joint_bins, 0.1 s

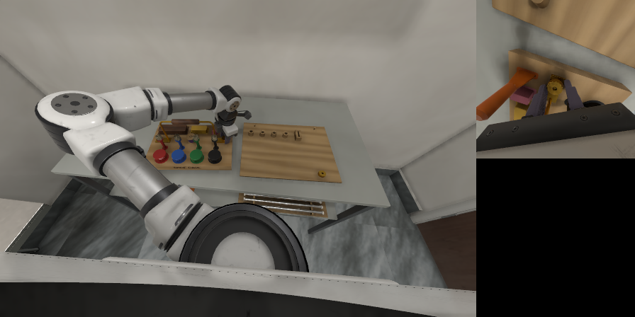R joints -63 108 105 114 90 71 6, 713 97 60, 12 14 -98, -82 -54 -17, 34. Torso joints 579. Base. Head 4 56. Camera 241 5 599, 56 4 -83, 7 -100 0

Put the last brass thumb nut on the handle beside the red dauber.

127 131 122 129 123 132 129 80 128 128 128 128 128 128
